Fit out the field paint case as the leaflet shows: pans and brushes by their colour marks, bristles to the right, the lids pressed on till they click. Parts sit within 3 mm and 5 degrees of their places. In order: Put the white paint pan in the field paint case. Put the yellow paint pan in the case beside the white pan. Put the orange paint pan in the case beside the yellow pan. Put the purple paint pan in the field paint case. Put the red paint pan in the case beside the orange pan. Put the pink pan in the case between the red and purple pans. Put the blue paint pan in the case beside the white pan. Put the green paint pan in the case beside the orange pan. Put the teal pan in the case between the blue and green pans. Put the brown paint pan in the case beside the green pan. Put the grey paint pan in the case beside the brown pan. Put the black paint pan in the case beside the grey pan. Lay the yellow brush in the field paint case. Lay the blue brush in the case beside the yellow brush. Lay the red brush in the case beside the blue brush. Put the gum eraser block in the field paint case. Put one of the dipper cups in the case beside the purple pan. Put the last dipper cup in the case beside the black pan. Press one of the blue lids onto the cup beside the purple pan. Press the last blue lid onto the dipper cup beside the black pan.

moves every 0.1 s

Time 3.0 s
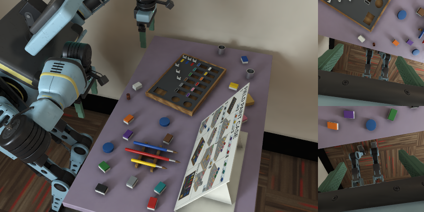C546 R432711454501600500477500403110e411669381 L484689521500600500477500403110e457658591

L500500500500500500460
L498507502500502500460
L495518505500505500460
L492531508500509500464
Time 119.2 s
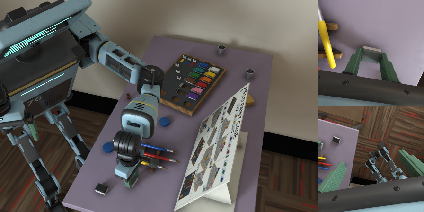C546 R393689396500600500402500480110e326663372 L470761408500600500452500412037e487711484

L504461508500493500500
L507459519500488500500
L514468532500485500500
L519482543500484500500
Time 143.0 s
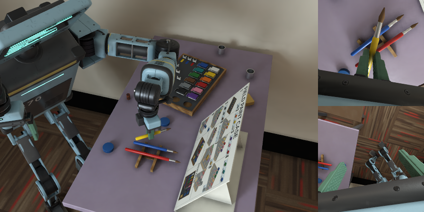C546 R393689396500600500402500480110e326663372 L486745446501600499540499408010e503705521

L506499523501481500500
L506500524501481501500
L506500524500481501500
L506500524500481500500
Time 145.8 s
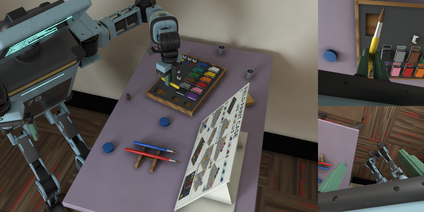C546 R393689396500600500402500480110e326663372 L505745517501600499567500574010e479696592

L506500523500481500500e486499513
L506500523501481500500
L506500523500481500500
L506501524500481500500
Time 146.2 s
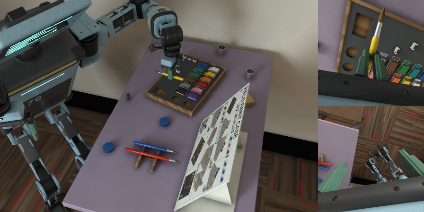C546 R393689396500600500402500480110e326663372 L508745528501600500544500590010e472695598

L506500524500482500500
L506500523500482500500
L506500523500481500500
L506500523500481500500
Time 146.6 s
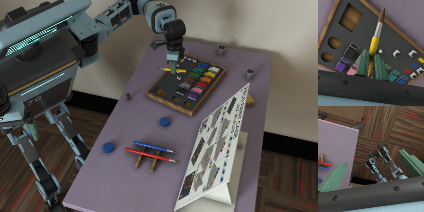C546 R393689396500600500402500480110e326663372 L511745539501600499513500599010e465693603

L506500524500481500500e487500508
L506500523500482500500
L506500523500482500500
L506500524501481500500
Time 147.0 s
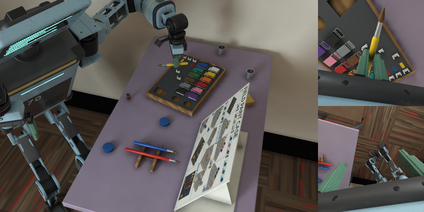C546 R393689396500600500402500480110e326663372 L514745550501600499484501599010e460692606

L506500524501481500500
L506501523500481500500
L506501523500481500500
L507502523500481500500e490501505
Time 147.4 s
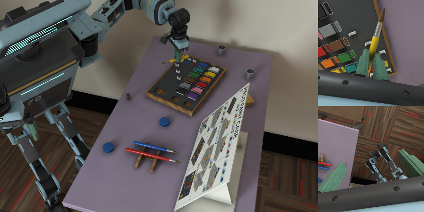C546 R393689396500600500402500480110e326663372 L517745560500600500456500590010e455690608

L506504523500482500500
L506506523500482500500
L506508522500481500500
L505511520500481500500
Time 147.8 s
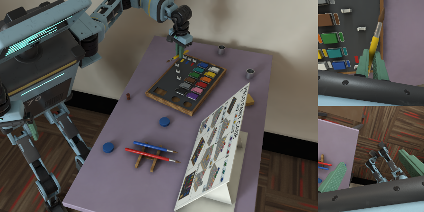C546 R393689396500600500402500480110e326663372 L519748570500600499432501574010e452690610

L504515517501482500500
L503519510501484500500e499504501
L502520505500488499500
L501513502500494500500
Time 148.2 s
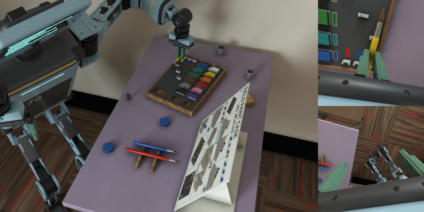C546 R393689396500600500402500480110e326663372 L521755575501600500417501556010e451691610

L500504500500498500500
L500500499
hold
L500500500
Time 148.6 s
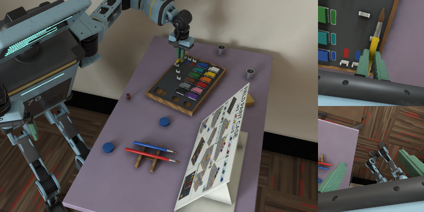C546 R393689396500600500402500480110e326663372 L521756576501600500416501554010e451691610

L500502500
L499504500
L499505499
L500505500
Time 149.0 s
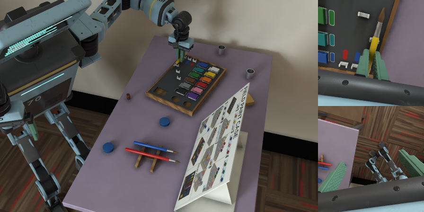C546 R393689396500600500402500480110e326663372 L520758575501600500416501554010e451691610

L500505500
L500505500499499500500
L500505500
L500504500
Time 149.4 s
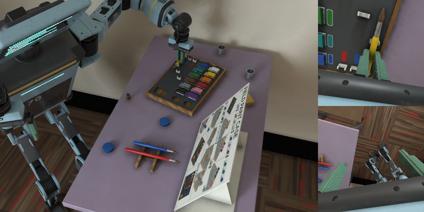C546 R393689396500600500402500480110e326663372 L520760575501600499415501553010e451691610

hold
hold
hold
L500500500500500501510
L500500500500500501507
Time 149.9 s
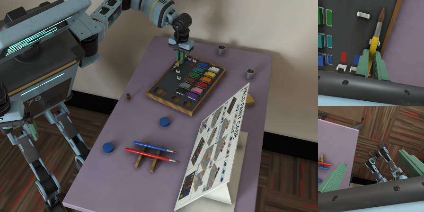C546 R393689396500600500402500480110e326663372 L520761575500600499415501553011e452691610

hold
hold
hold
hold
L500487500
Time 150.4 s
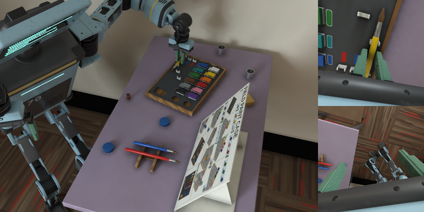C546 R393689396500600500402500480110e326663372 L520760575500600499415500553017e452691610

L499472497500501500519
L496466484500506500500e500499500
L493468470501512500500e506503498
L491478458501515500500
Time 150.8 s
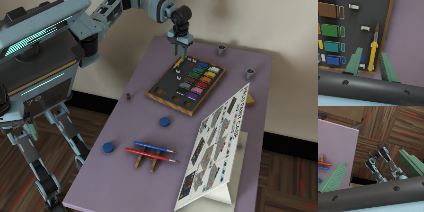C546 R393689396500600500402500480110e326663372 L518746566500600500423500563036e452691609

L490489451500515500500
L489497448500515500500
L488500447500515500500
L488500447500515501500e531508482
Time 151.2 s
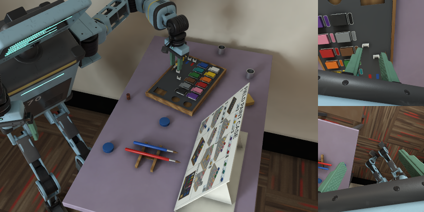C546 R393689396500600500402500480110e326663372 L513745543500600500439500579036e462691605

L489500447500515501500e534511478
L489501448500515500500e534511475
L488501448500515500500
L488500447500515500500
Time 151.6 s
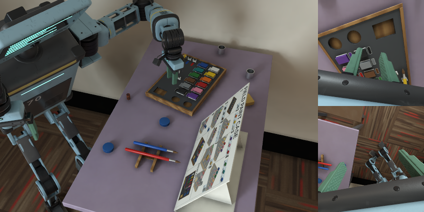C546 R393689396500600499402500480110e326663372 L508745520500600501459499591036e477696594

L489500447500515500500
L489500448499515500500
L489501448499515500500
L488501448500515500500
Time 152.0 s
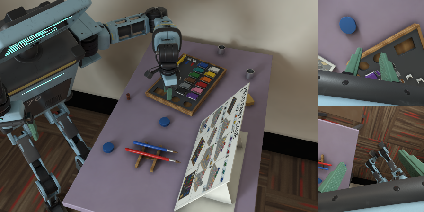C546 R393689396500600499402500480110e326663372 L503745497500600500481500598036e492701576

L488500447500515500500
L489500447500515500500e520507448
L489500447500515500500e516504447
L489500448500515500500
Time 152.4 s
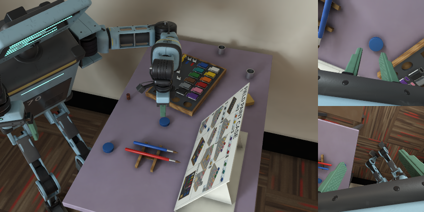C546 R393689396500600499402500480110e326663372 L498745473500600501504499600036e501705552

L488501448500515500500
L488501448499514500500
L489500449499514500500
L491500458500511499500
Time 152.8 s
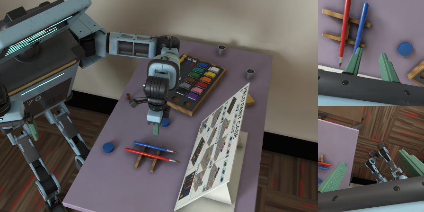C546 R393689396500600499402500480110e326663372 L493745451500600501525499597036e503707528

L493501469500507499500
L497501483499504500500
L500501495499501500500
hold
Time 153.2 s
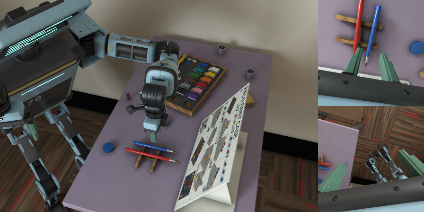C546 R393689396500600500402500480110e326663372 L491746445500600501530499595036e502707519

L500500501
L499502500
L494511501
L489522503
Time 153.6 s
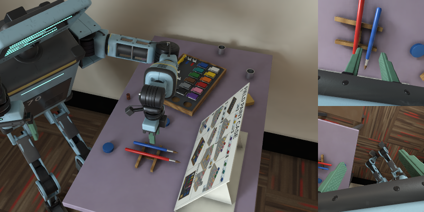C546 R393689396500600500402500480110e326663372 L489749445500600500530499595036e502708520

L488531504500499500500
L488535503
L492530502e499511505
L496522501499500500500e500506505
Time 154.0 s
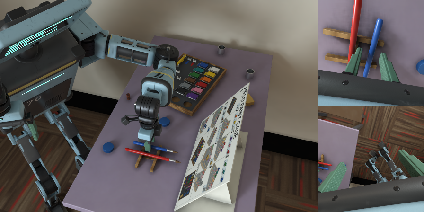C546 R393689396500600500402500480110e326663372 L485762446501600500529500596036e502714521

L498512501
L499504500
hold
L500500500500500500464
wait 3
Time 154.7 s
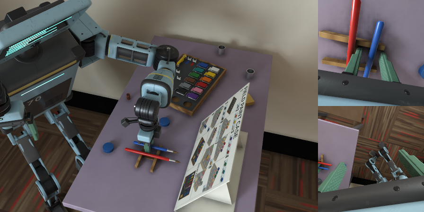C546 R393689396500600500402500480110e326663372 L485764446500600500529500596036e502715522

hold
hold
hold
hold
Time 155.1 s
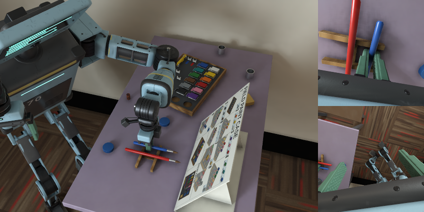C546 R393689396500600500402500480110e326663372 L485764446500600500529500596010e502715522

hold
hold
L501486500
L501472501500501500500
L502464507500507501500
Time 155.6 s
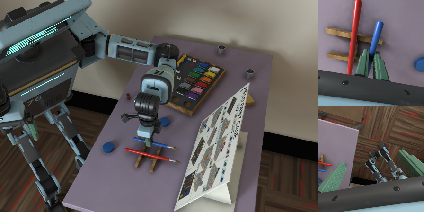C546 R393689396500600500402500480110e326663372 L485756447500600500531500595010e502713522

L505463515500514501500
L509470527500517500500
L512481538501518500500
L514490544501518501500
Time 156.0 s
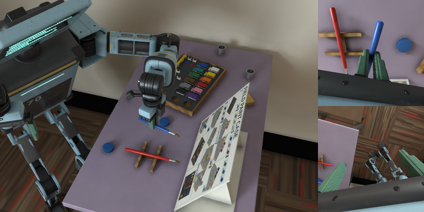C546 R393689396500600500402500480110e326663372 L490745460500600500554500584010e503707533

L515495546501518501500
L514498545500518500500
L514500545500518500500
L514500545500518500500
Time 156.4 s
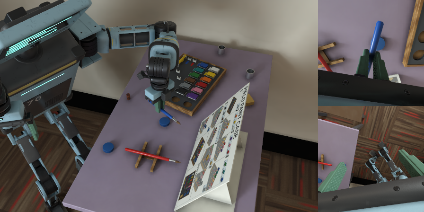C546 R393689396500600500402500480110e326663372 L496744480500600500575500566010e501705554

L515500546501518501500
L515500545501518501500
L515500545500518500500
L514500545500518500500
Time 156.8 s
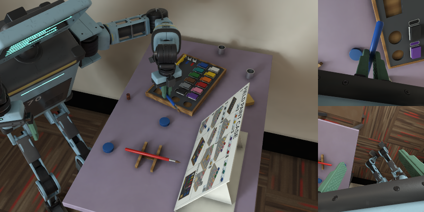C546 R393689396500600500402500480110e326663372 L502744498500600500589500546010e493702574

L514500545500518500500
L514500545500518500500
L514500545500518500500
L515499545500518500500e473492529
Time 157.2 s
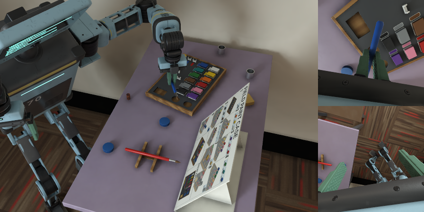C546 R393689396500600500402500480110e326663372 L509744520500600500599500517010e481697590

L515499545500518501500
L515500545500518500500
L514501545501518500500
L514500545501518500500
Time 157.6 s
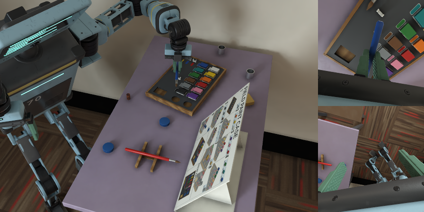C546 R393689396500600500402500480110e326663372 L516744540500600500599500490010e469694600

L515500545500518500500
L515502545500518500500
L514504544500518500500e483500510
L514511542500518500500
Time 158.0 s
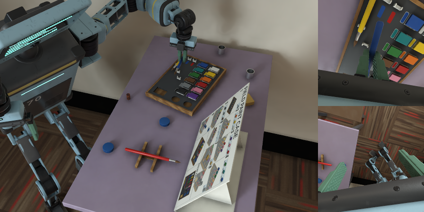C546 R393689396500600500402500480110e326663372 L522746560500600500593500463010e460692606

L512518538500518500500
L508523526500514500500
L504524511500509499500
L501515503501505499500
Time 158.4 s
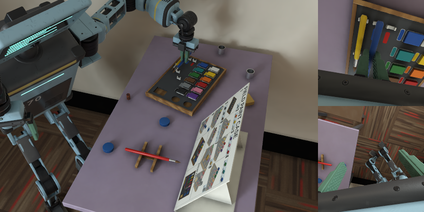C546 R393689396500600500402500480110e326663372 L525755569500600500585500447010e458692607

hold
L500500500500500500500
hold
hold
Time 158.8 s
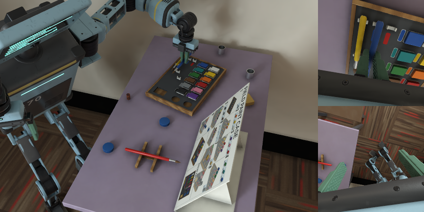C546 R393689396500600500402500480110e326663372 L525756570500600501585500447010e458691607

L500502500
L500504501
L500505501
L500505501
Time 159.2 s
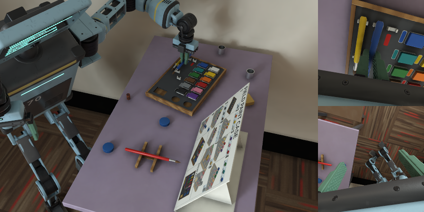C546 R393689396500600500402500480110e326663372 L525757570500600501585500447010e458691607

L500504500
L500504500
L500505500
L500505500
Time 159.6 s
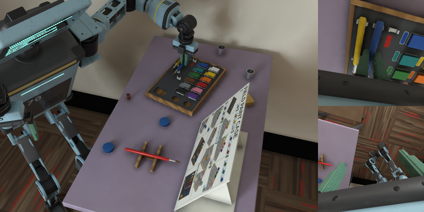C546 R393689396500600500402500480110e326663372 L525759570500600501585500447010e458692607

L500505500
L500505500e501504500
hold
hold
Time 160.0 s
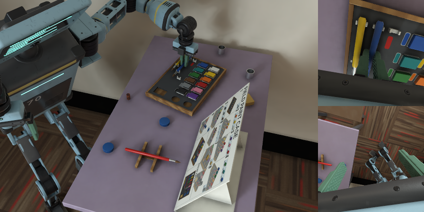C546 R393689396500600500402500480110e326663372 L525761570500600501585500447010e458693607

hold
L500500500500501500510
L500500500500501500507
hold
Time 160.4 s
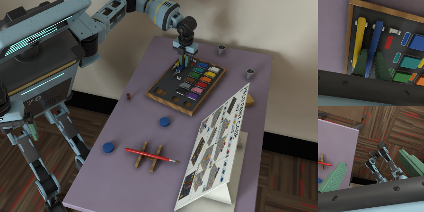C546 R393689396500600500402500480110e326663372 L525761570500600501584500446017e458692607

hold
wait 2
L500487500
L499473497500500500519
L494467487500505500500
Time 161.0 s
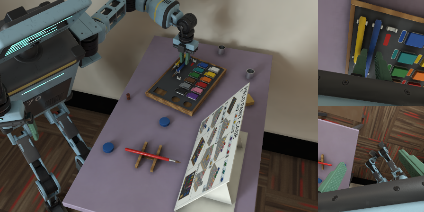C546 R393689396500600500402500480110e326663372 L525757570500600501584500446018e458692607

L490467475500511500500e502501499
L486476464500513500500e508504496
L483487455500513501500e514504493
L481495452500514501500e517504491
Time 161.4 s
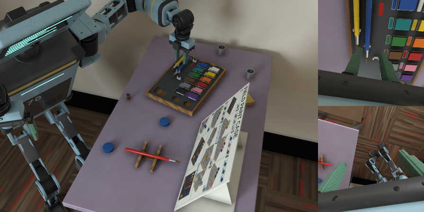C546 R393689396500600500402500480110e326663372 L520745557501600500575500433036e461692606

L480499452500514500500
L480500451500514500500
L481500452500514501500
L481500452499513501500
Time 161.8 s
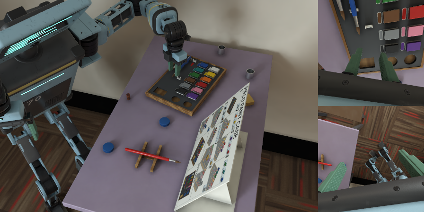C546 R393689396500600500402500480110e326663372 L510744533500600501556501417036e471694599

L481500452499513500500
L481500451500514500500
L481500452500514500500
L481500452499514500500
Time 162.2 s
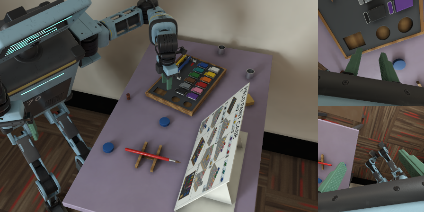C546 R393689396500600500402500480110e326663372 L502744512500600501538500408036e484698586

L481500452499514500500
L481500452500513500500
L481500451500513500500e525508452
L481500451500514500500e522505448
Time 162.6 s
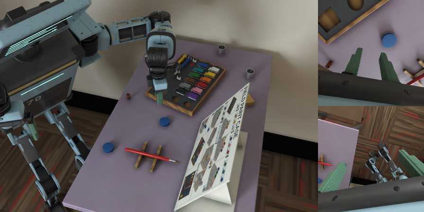C546 R393689396500600499402500480110e326662372 L493744490500600500518500402036e496703567

L481500452500514500500
L481500452500514500500
L481499451499514500500
L480501452499514501500
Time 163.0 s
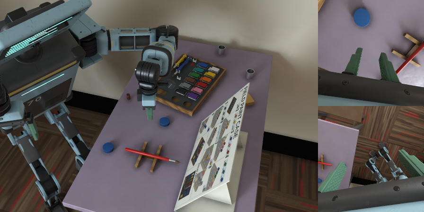C546 R393688396500600499402500480110e326663372 L486744471500600500499500400036e503705542

L480500452500514501500
L481500452500513500500e498497448
L482500453499513500500e495488452
L485500461499510500500e494489462
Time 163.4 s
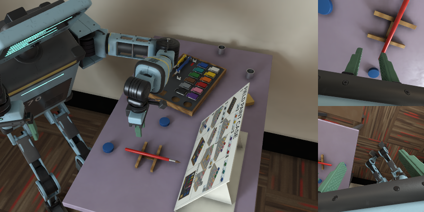C546 R393689396500600499402500480110e326663372 L476744448500600500476500403036e502704519

L489501472499506500500e494495472
L494501485499503500500
hold
hold
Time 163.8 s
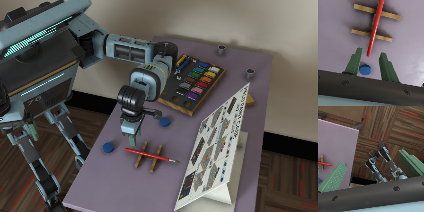C546 R393689396500600500402500480110e326663372 L473744440500600500471500404036e501703511

hold
L507508498
L514516495
L519522494
